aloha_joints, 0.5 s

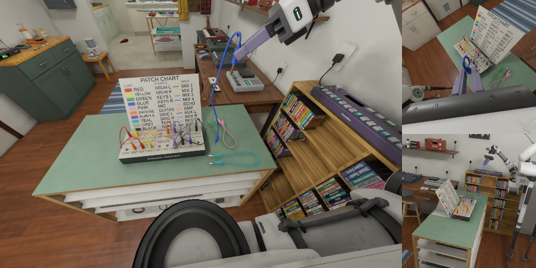R joints 92 105 -46 95 146 -94 -34, 583 -145 1249, 30 64 -71, 90 -43 -1, 13. Torso joints 567. Base. Camera 248 -10 1356, 66 -8 -75, -12 -99 0
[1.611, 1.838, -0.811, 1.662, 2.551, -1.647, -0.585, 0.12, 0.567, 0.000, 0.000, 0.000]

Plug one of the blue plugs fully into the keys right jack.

[1.612, 1.838, -0.811, 1.661, 2.551, -1.648, -0.586, 0.00, 0.567, -0.078, 0.077, 0.004]
